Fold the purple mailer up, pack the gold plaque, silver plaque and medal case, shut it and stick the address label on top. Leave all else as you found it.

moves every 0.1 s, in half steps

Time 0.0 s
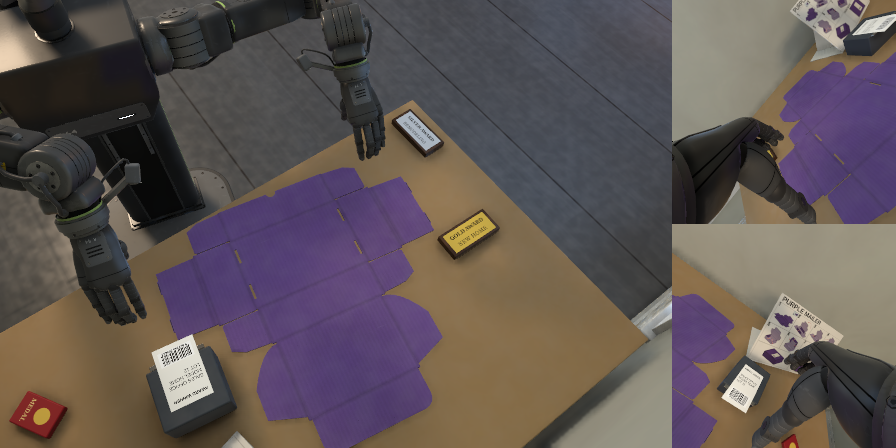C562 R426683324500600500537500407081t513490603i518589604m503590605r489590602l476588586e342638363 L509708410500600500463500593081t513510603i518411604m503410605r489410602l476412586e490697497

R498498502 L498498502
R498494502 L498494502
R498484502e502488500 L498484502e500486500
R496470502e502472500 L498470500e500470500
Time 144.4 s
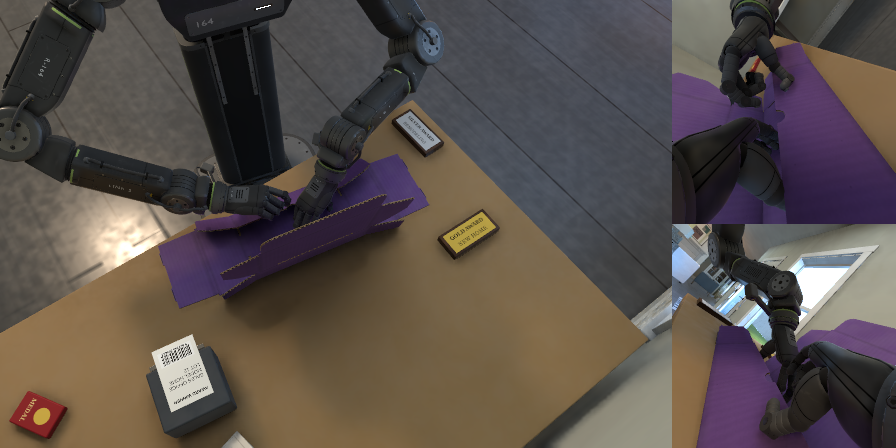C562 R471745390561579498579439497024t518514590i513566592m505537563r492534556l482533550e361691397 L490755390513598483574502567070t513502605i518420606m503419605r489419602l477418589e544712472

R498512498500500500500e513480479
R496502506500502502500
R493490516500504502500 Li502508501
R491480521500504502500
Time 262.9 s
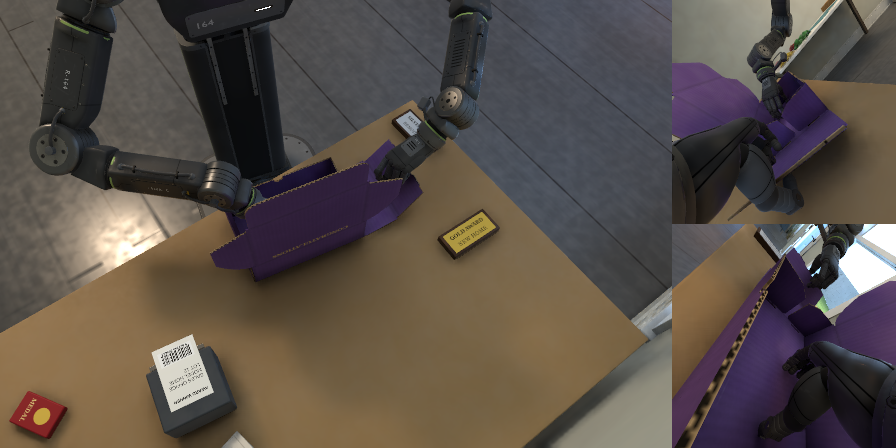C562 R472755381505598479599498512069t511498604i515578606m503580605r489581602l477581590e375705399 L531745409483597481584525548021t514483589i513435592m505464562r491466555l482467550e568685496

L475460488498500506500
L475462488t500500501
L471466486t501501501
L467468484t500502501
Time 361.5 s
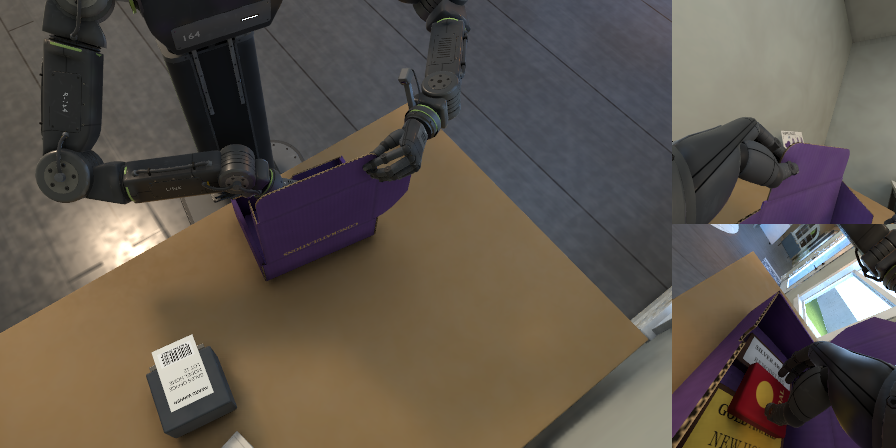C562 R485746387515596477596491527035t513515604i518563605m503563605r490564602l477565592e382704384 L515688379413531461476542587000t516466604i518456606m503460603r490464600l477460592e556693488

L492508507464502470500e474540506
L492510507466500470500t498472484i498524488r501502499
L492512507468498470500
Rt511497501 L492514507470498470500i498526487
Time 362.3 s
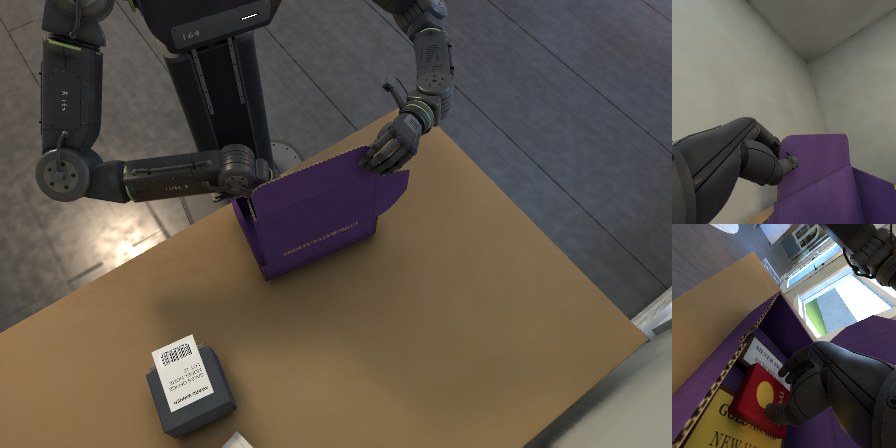C562 R485746387516596476596491527035t512516604i518563605m503563605r490564602l477565592e382703384 L513690383428541444497579561000t521461602i517452607m504462603r491465600l477460592e547705492

L492522503472494472500
L492524501472494472500t496476486i498525489m501503498e466536506
Rt511498501 L492526500470492472500e462538506
L492526498470490474500
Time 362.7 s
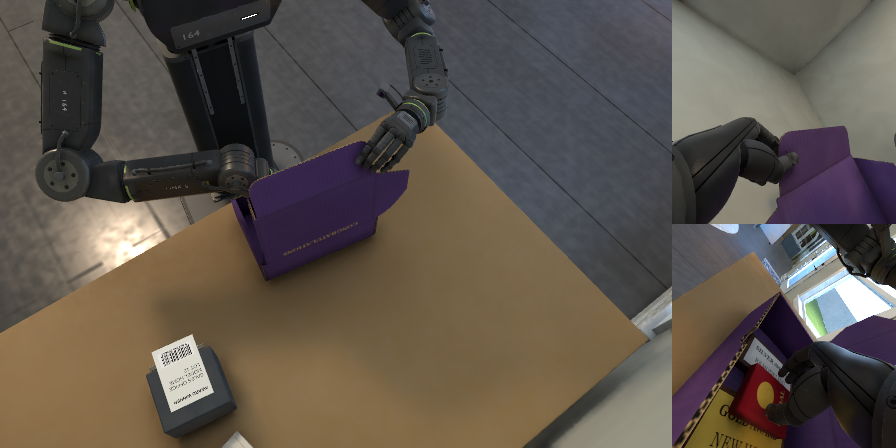C562 R485746388516596476596491527035t511516604i518563605m503563605r490564602l477565592e382703384 L513692384437541434509588547000t524457601i518451607m504461603r491465600l477460592e542711493

L492528496470490474500
L492528494470490474500
L492528494472490474500
L490530493471490476500
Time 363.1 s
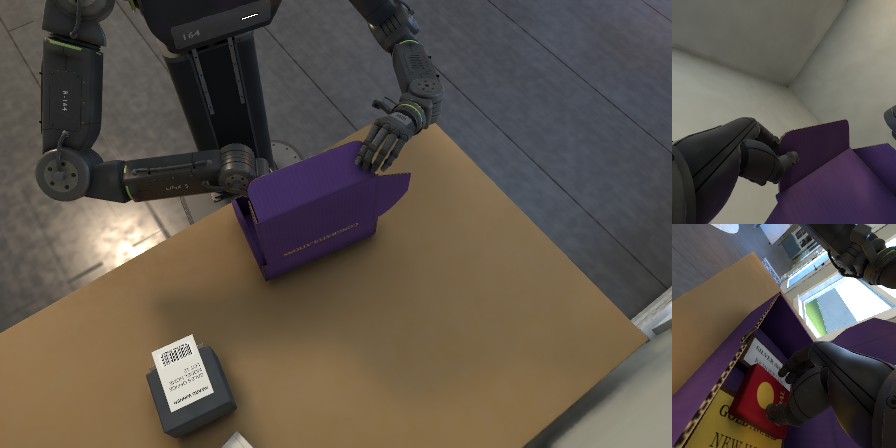C562 R485746388516596476596491527035t511516604i518563605m503563605r490564602l477565592e382704384 L513694385447536423520593531000t524457600i518450608m505458605r491465600l477460592e534717494

L490530493471490476500
L490532493471490478500
L490532493471490478500
L490532493473490480500e450526493
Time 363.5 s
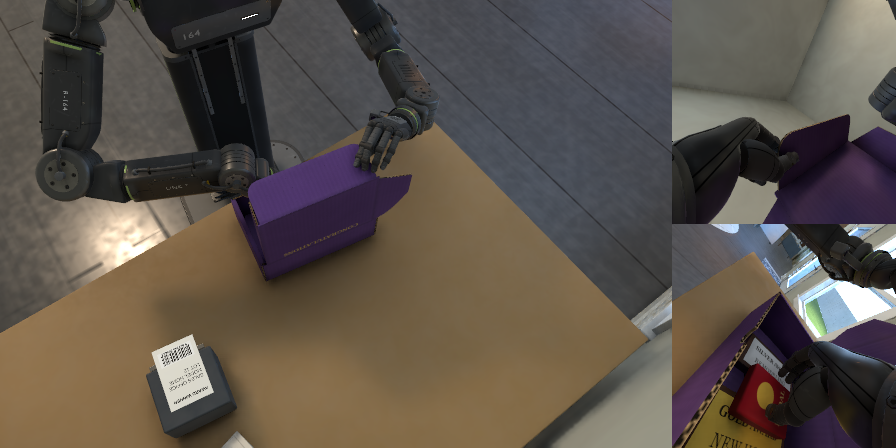C562 R485746388516596476596491527035t511515604i518563605m503563605r490564602l477565592e382704384 L512696385455528415529594516000t524457601i518449608m504456606r491463601l477460592e524723493

L491532491473492480500e452522491
L491534491473492480500t494480487i497528488m500510494e455520489
Rt511499501 L491534489473490482500e453520487
L491534487473490482500
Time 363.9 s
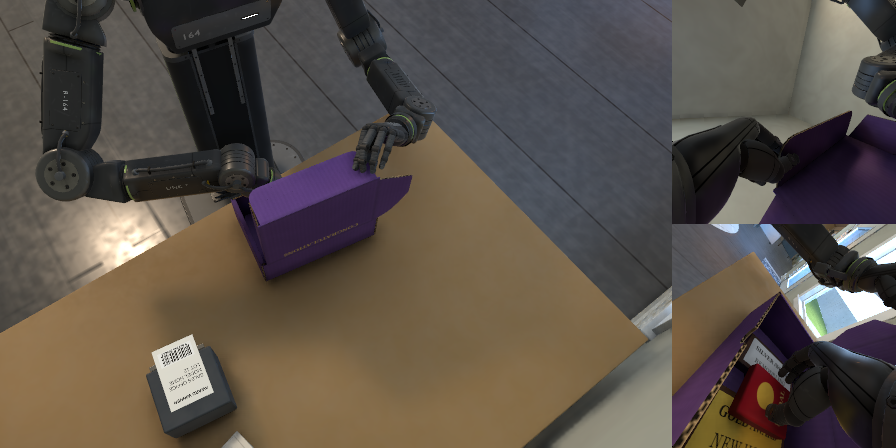C562 R485746388516596476596491527035t511515604i518563605m503563605r490564602l477565592e382704384 L512699386463517409540592501000t523459601i518450608m505454606r490460602l477460592e516727492

L493534486473490482500
L493534484473490480500
L495532484475492482500
L495526486485494487500
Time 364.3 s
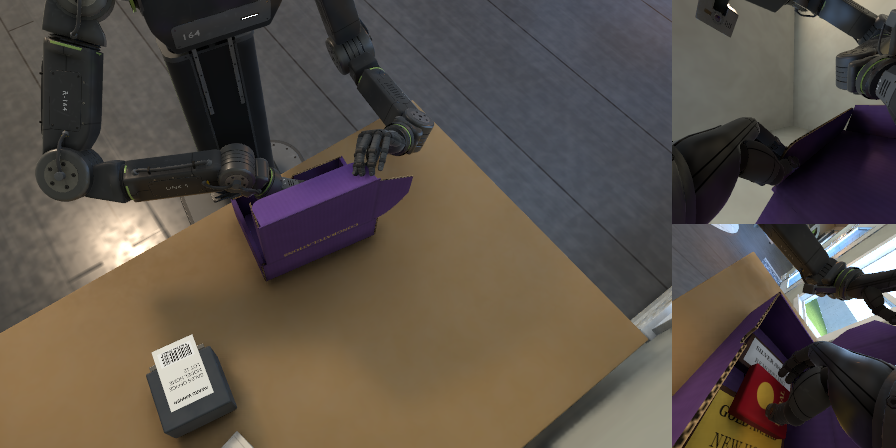C562 R485746388516596476596491527035t511516605i518563605m503563605r490564602l477565592e382704384 L512702385470501405550585485000t521461602i518451607m506453607r490459603l477460592e510729488

hold
hold
L495518488
Rt512499500
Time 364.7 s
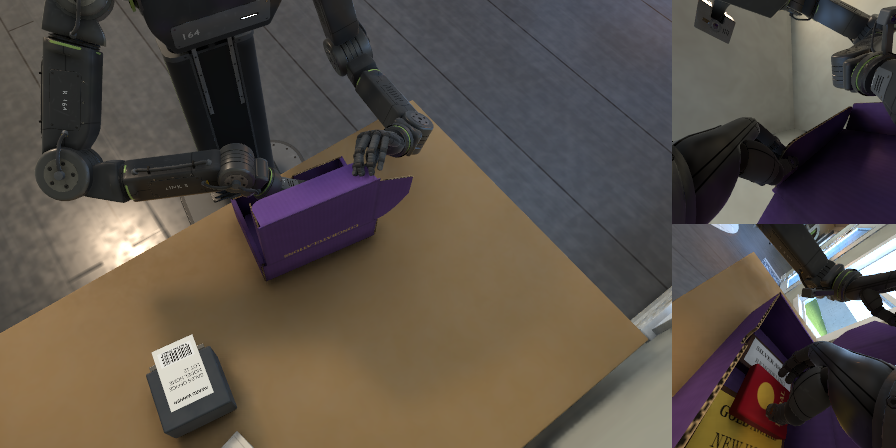C562 R485746388516596476596491527035t511516605i518563605m503563605r490564602l477565592e382704384 L512703385471499404552584483000t521461602i518450607m506453607r490459603l477460592e508729487

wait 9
Rt513500501
hold
hold
hold
hold
hold
hold
hold
Rt513500501 L495512490516502505500
L495506492523506509500
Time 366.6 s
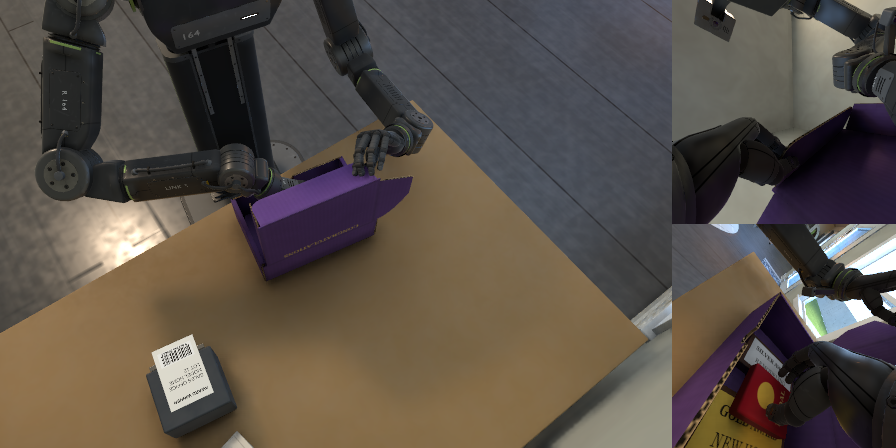C562 R485746388516596476596491527035t511516604i518563605m503563605r490564602l477565592e382704384 L512703385471502404551585486000t521461602i518451607m506453607r490459603l477460592e509729487

L494500494531508514500
L494496496533508516500
L492492498533508516500
L492492498533510516500e543484523
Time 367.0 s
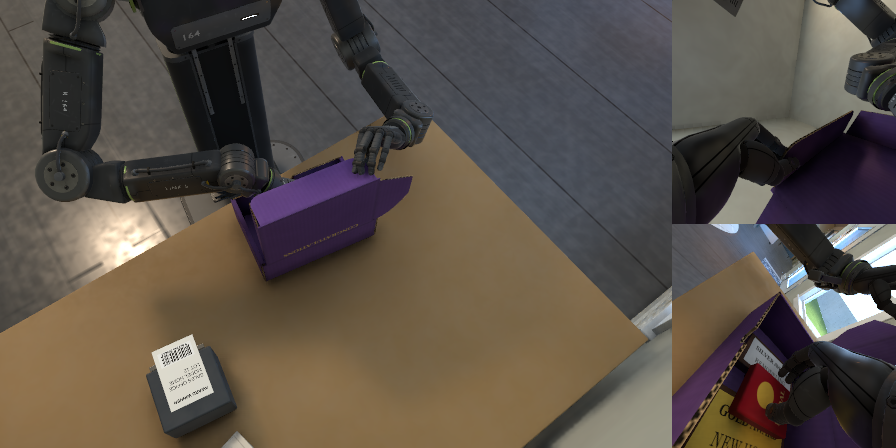C562 R485746388515596476596491527035t511516605i518563605m503563605r490564602l477565592e382704384 L512701385465514407542591498000t521462603i518452607m506454606r490460602l477460592e513728491

L494488498537512518500t497474484m498512494r500504498e553478521
L494486498539514522500e561474520
L494484498543514525500
L496484498541514525500
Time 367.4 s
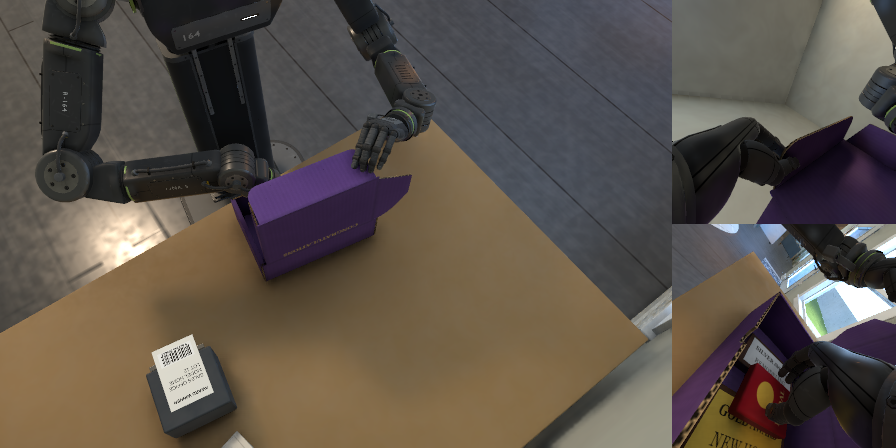C562 R485746387515596476596491527035t512516605i518563605m503563605r490564602l477565592e382704384 L511698386456529415531594515000t521462603i518452607m502456605r489461601l477460592e522724494

L496490496529510518500m502508496
hold
hold
hold
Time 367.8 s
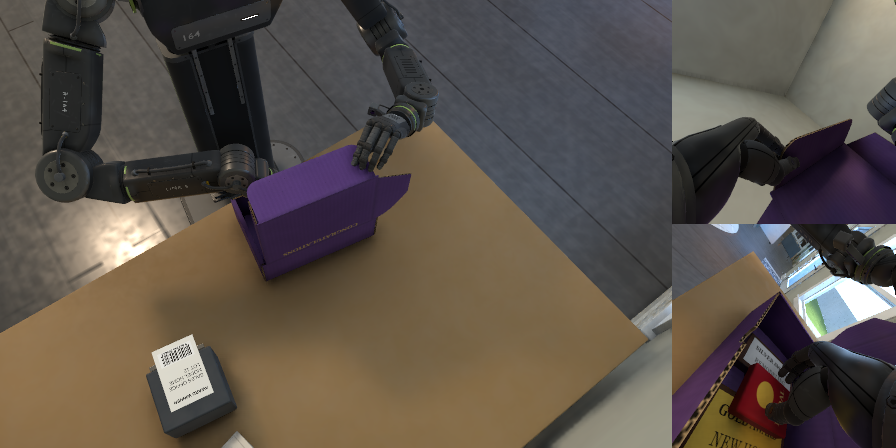C562 R485746387515596476596491527035t512516605i518563605m503563605r490564602l477565592e382704384 L511697386452533419526594523000t521462602i518452607m503456605r489462601l477460592e528721495

Lt496474484r501501500
Rt511499500
L496504496506502502500t497486493i499513495m500504498
L496502498512502505500t501500500i500499500m500501500r500500499
L496498498516504507500t500501500m500499500r500499499l500499500
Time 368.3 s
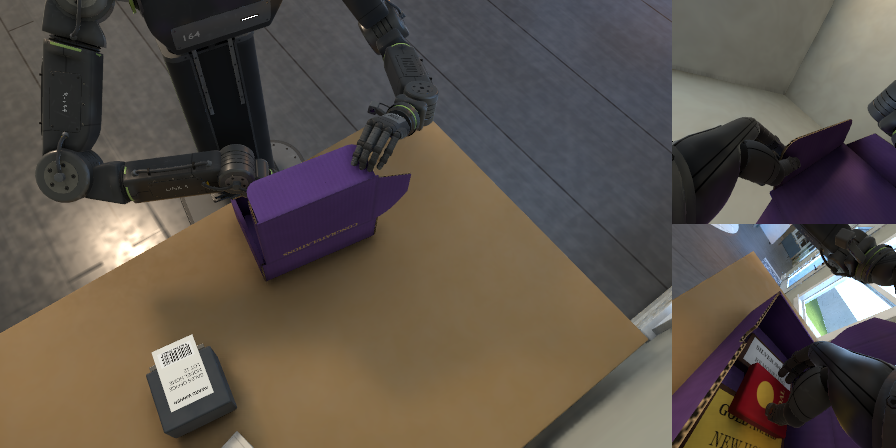C562 R485746387515596477596491527035t512516604i518563605m503563605r490564602l477565592e382704384 L511697387451535420525593525000t522464603i518451607m503456605r490461601l477460592e529720496

L498496498518504507500t500501500i500499500m500498500r499499500l500498500
L504496500519504509500t499501500i500498500m500498500r499498500l500497500
L514494505521504511500t499502500i500498500m500497500r499497500l500497500
L519492509521504511500t496511501i499491499m500491500r499487500l499487501
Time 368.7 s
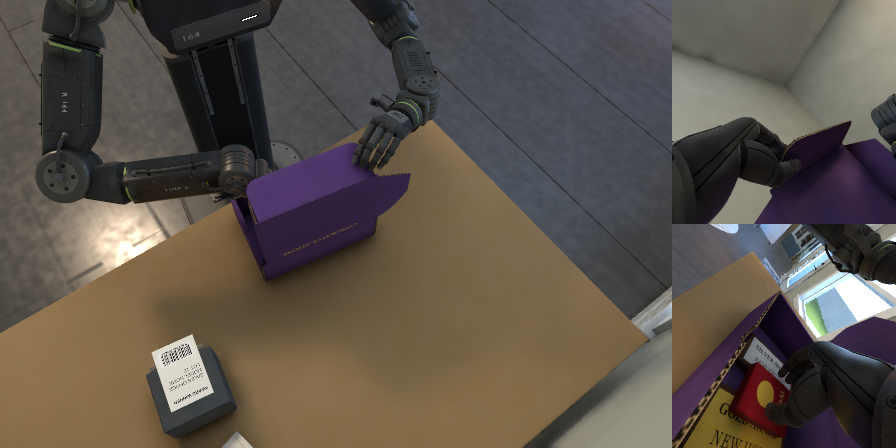C562 R484746387515596477596491527035t512516604i518563605m503563605r490564602l477565592e382704384 L512696387448540425521592534002t522465603i518449607m503453605r489458601l477458592e534717497

L525492512521506513500t494516502i500486499m500489500r500485501l499481500
L539492514525506514500t494520501i500487498m500485500r500481501l500481500
L559494522533506518500t495520501i500487499m500484500r501482501l501482499e553446523
L572498531539504520500t497517500i500489499m500486500r501487501l500484499e556436534
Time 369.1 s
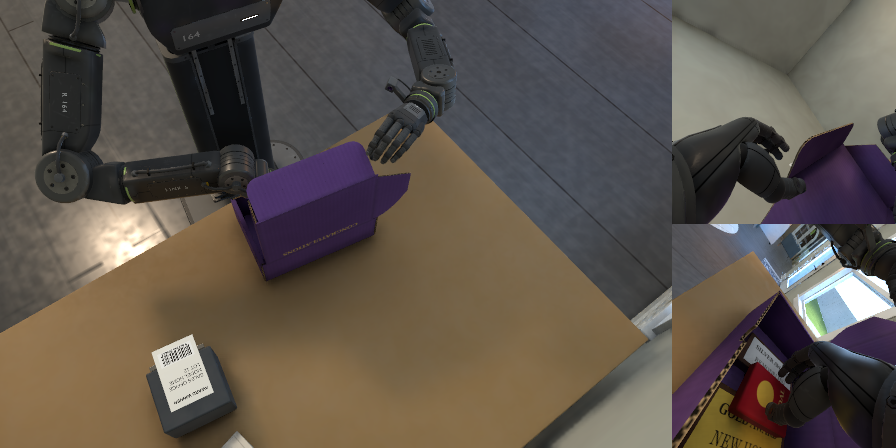C562 R484746387515596477596491527035t512516604i518563605m503563605r490564602l477565592e382704384 L519695391440547435514586549044t515489605i518432606m503434605r489434602l476432592e541710500

L574506539543502521500t498510500m500489500r501488500l501489499e552432541
Rt510499501 L565518544543498519500e543432549
L555530548545494515500
L545538551545492513500t499500500
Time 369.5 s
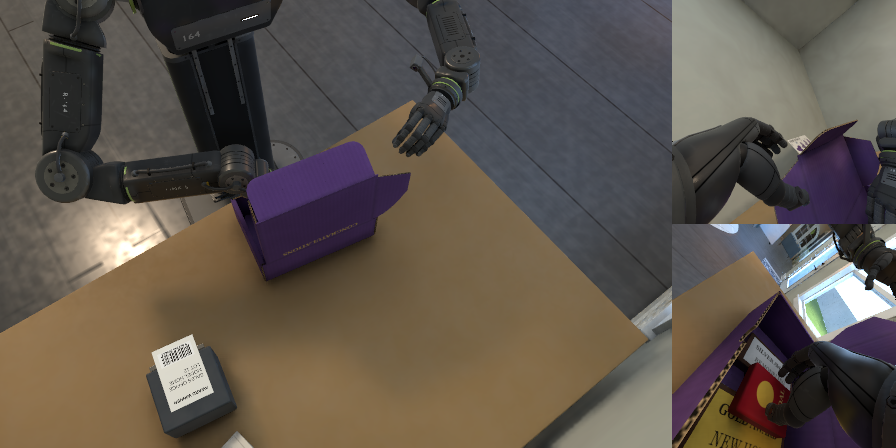C562 R485746387515596477596491527035t512516604i518563605m503563605r490564602l477565592e382704384 L530698399436555447504571570057t513496605i518426605m503426605r490426602l477424591e549698508

L541540553547492513500
L531534542537494510500
L518520525524496505500
L507510508l500499500
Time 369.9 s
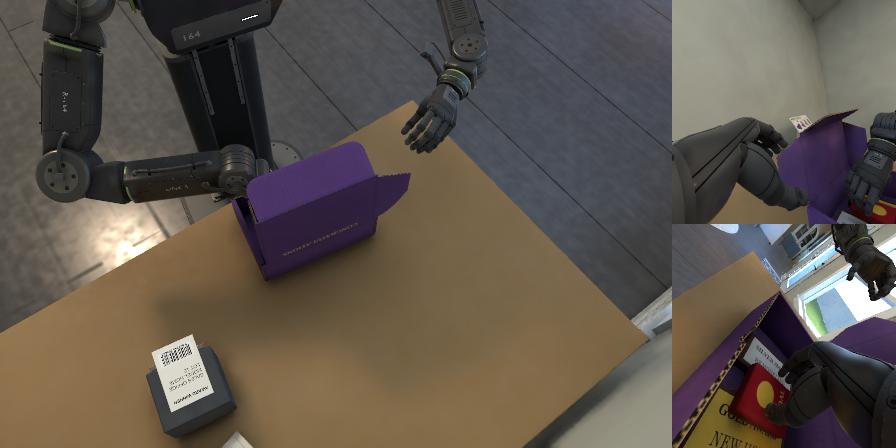C562 R485746387515596477596491527035t512516604i518563605m503563605r490564602l477565592e382704384 L535703406434561456497556583057t513496605i518426605m503426605r490425602l477424591e553688516

Rt510500501
Rt510500502 L500502498
hold
L502504494502500500500t500503500i500496500m500497500r500497500l500497499
L514518471512496499500t500507500i500493500m500493500r500493500l500494498
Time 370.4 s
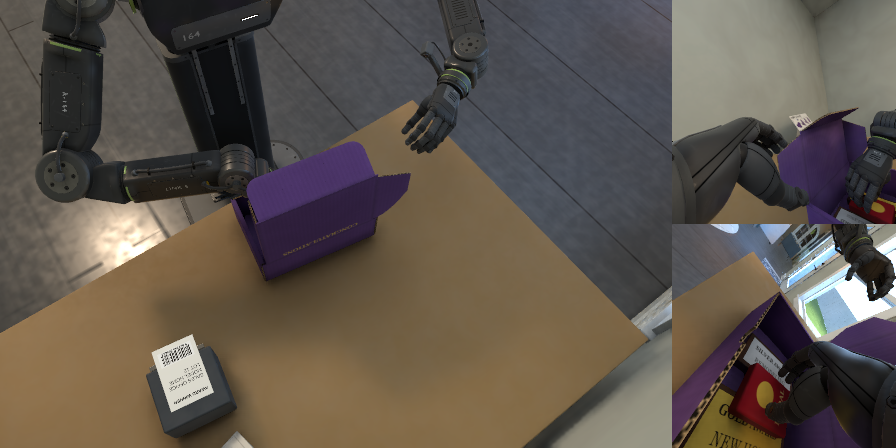C562 R485746387515596476596491527035t512516605i518563605m503563605r490564602l477565592e382704384 L535704407434562457498555583059t513496605i518425605m503425605r490425602l477424591e553687516

L530532444524494499500
L539538428532492502500
Rt510499500 L539538426534492506500
L530532434531492514500
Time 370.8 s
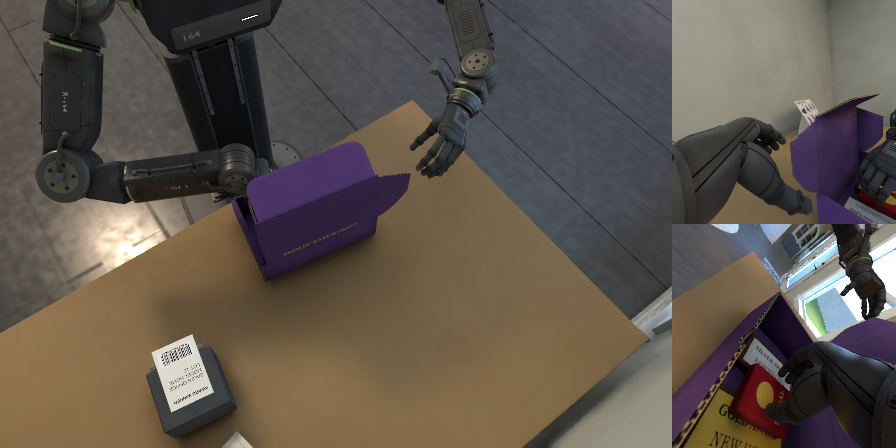C562 R485746387515596476596491527035t512516605i518563605m503563605r490564602l477565592e382704384 L540709398434566464495544590071t513503605i518419605m503419605r490419602l477420590e557687505

L522526441527492522500
L515520445524492528500
L511518447524492530500
L511518447522494531500e496512436
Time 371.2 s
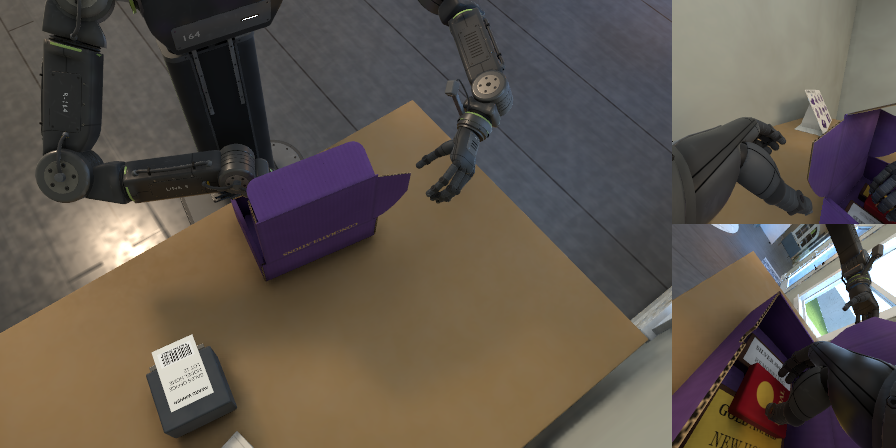C562 R485746387515596476596491527035t512516604i518563605m503563605r490564602l477565592e382704384 L544713388426561472485526596071t512503605i518419605m503419605r490419602l477420590e557691493

L509518448522494529500e494510437
Rt509499500 L495514446520492525500
L480512443519490521500
Rt509499501 L468510440517488519500
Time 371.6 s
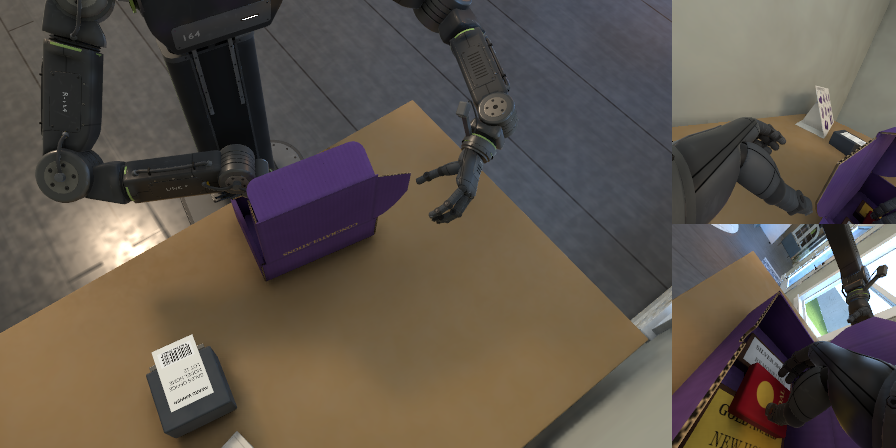C562 R485746387515596477596491527035t512516604i518563605m503563605r490564602l477565592e382703384 L543716379417551476479510597071t512503605i518419605m503419605r490419602l477420590e556693482

L465508448515488517500
L467504482511492511500
L473502520
L475502545498498500500
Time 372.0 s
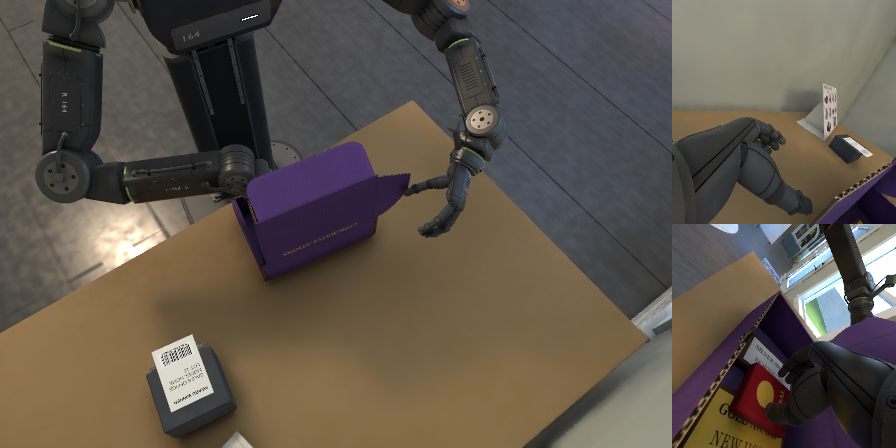C562 R485746387515596477596491527034t512516604i518563605m503563605r490564602l477565592e382703384 L538717374415546476473501596071t513503605i518419605m503419605r490419602l477420590e555693480

L475500549492500498500
Rt508498501 L475500547490500495500
L475498541490500495500
L480500529t500501499
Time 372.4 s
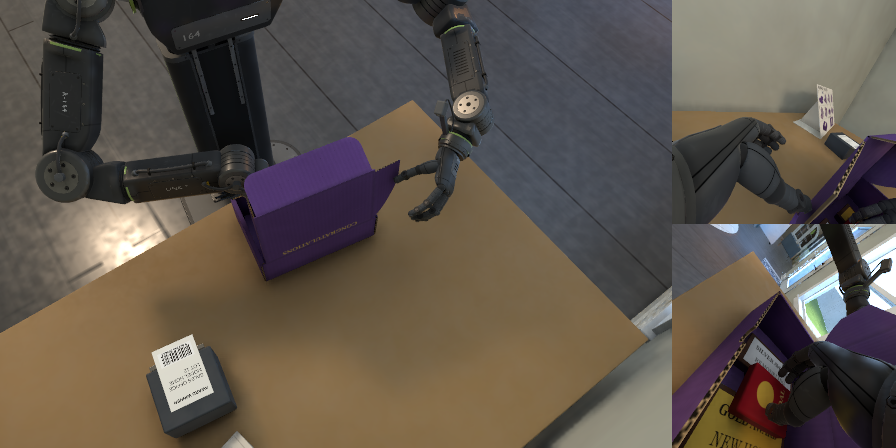C562 R485746387515596477596491527035t512516604i518563605m503563605r490564602l477565592e382703384 L534716382416547473472507596069t512501605i518419605m503419605r490419602l477420590e556693490

hold
hold
Lt501504499
hold
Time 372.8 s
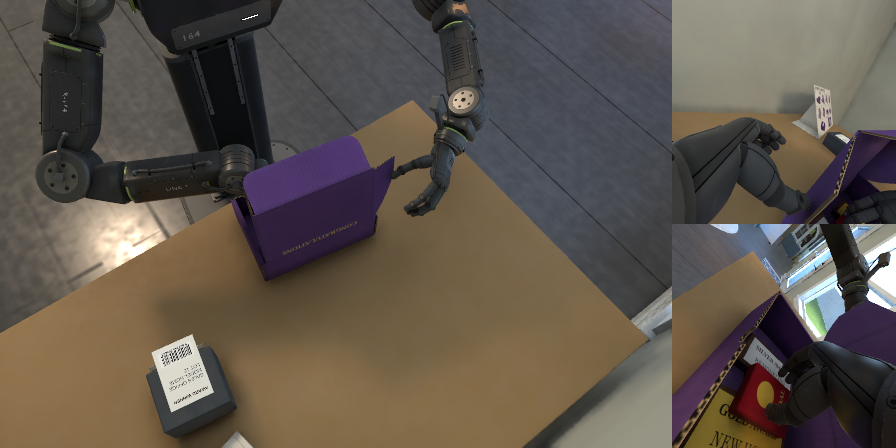C562 R485746387515596477596491527035t512516604i518563605m503563605r490564602l477565592e382703384 L532716384416547472473508596068t512500604i518419605m503419605r490419602l477420590e556693492

Lt501505499
L496500504498500500500t501505500
L487500509496500498500t501505500
L479502515494500498500e503496518
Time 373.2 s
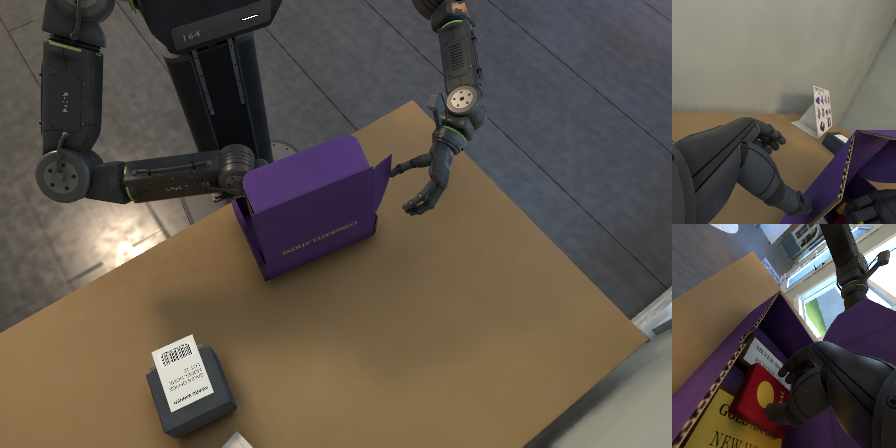C562 R485746387515596477596491527035t512516604i518563605m503563605r490564602l477565592e382703384 L532716385416547472473509596070t513502604i518419605m503419605r490419602l477420590e556693493

L473502518492500496500
L467504514494504498500
L457504509500512498500
L448504499504520500500
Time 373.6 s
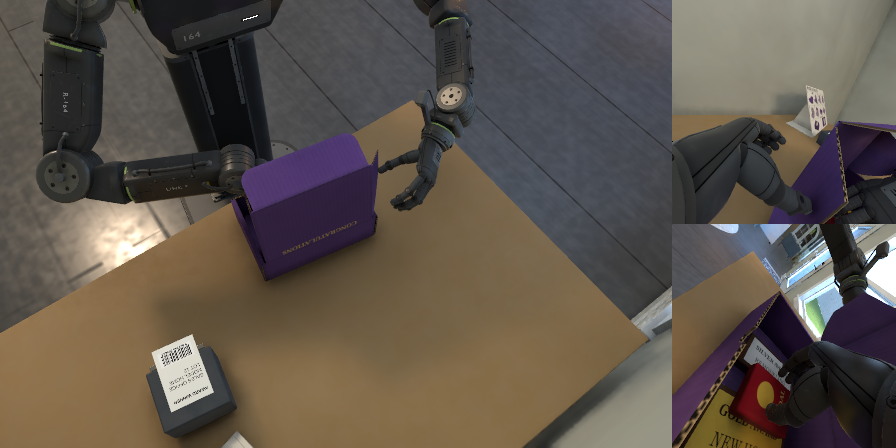C562 R485746387515596477596491527035t512516604i518563605m503563605r490564602l477565592e382704384 L525717387416547473477512596071t512502605i518419605m503419605r490419602l477420590e556693495

L443502488508526500500t501504499
L443500480510526501500
L447500477510524501500
L459500479506516500500t502501500
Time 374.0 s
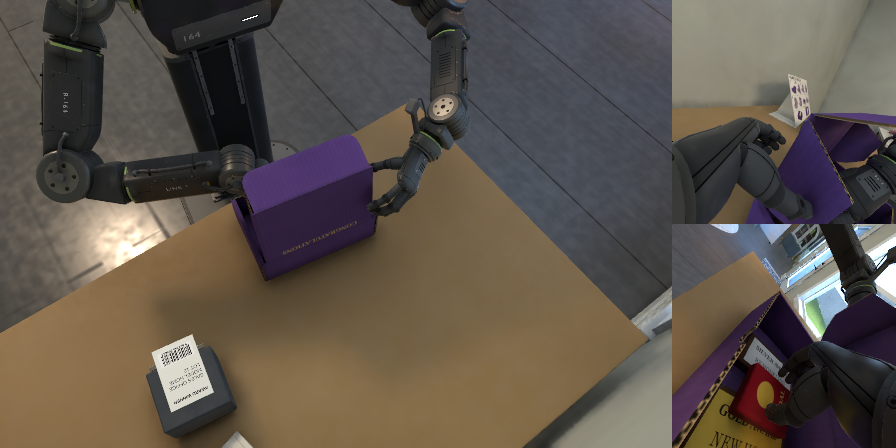C562 R485746387515596477596491527035t512516604i518563605m503563605r490564602l477565592e382704384 L516717385413548489491507599074t511506604i518419605m503419605r490418602l477420590e555694488

Lt502499500
Lt503498501
Rt509499501 L496500498500500500500
Lt503498501
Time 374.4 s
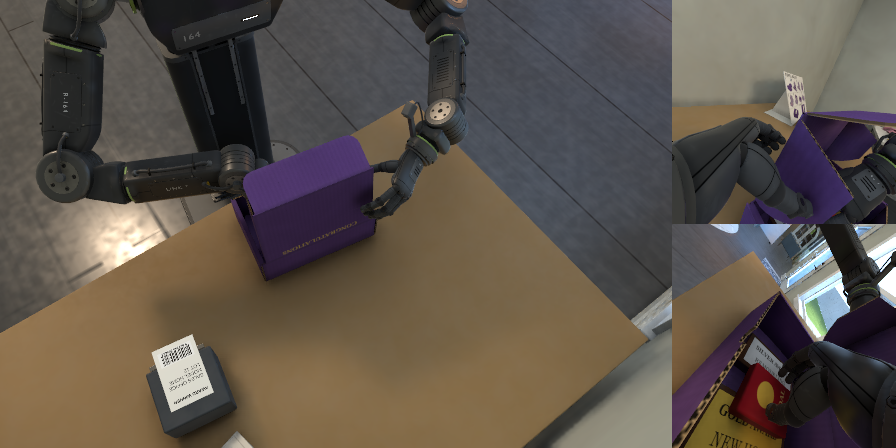C562 R485746387515596477596491527035t512516604i518563605m503563605r490564602l477565592e382704384 L514717384413548491494507600073t512505604i518419605m503419605r490418602l477420590e555695485

Rt509499502 Lt503497501
L498500498
hold
Lt502498500
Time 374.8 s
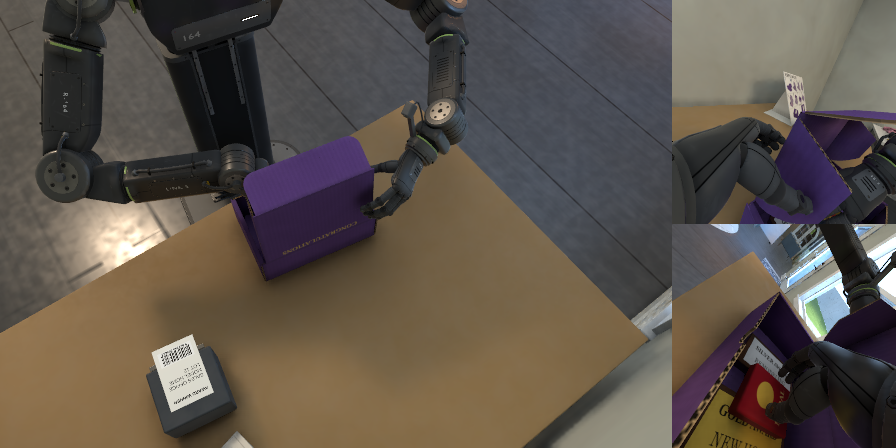C562 R485746388515596477596491527034t511516605i518563605m503563605r490564602l477565592e382704384 L514717384413548491494507600071t513503605i518419605m503419605r490418602l477420590e554695485

Lt501497500i500504500m501503500r500502500l500503501
L498500500t500496500i500506500m501505500r500505500l500505502
Rt509498500 L498500502t500501500i500506500m500505500l499505502
L496502504502500502500i500506500m500505500r500505500l499505501
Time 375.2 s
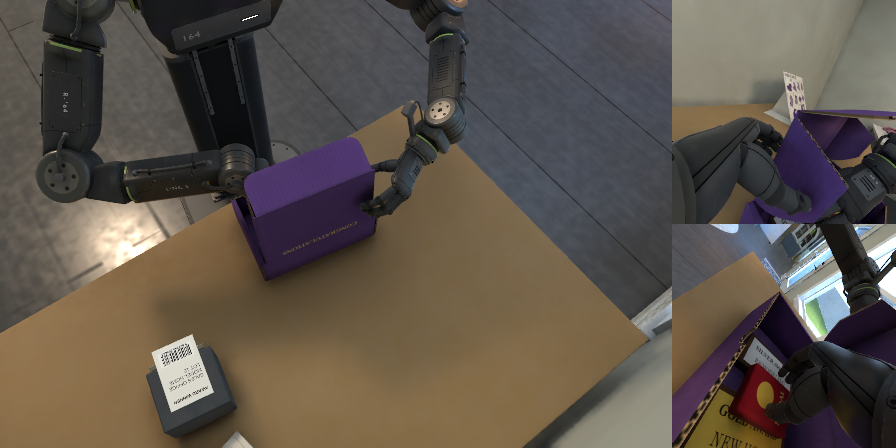C562 R485746387515596477596491527034t511516605i518563605m503563605r490564602l477565592e382704384 L514717384413548491494507600064t513501605i518425605m504423605r490423602l477425592e555695485

L494502502504500502500i500506500m500505500r500505500
L492500500506500502500i500506500m500505500r500505500l500503500
L490500497i500505500m500505500r500505500l500503499
L488500493504496502500i500505500m500505500r500505500
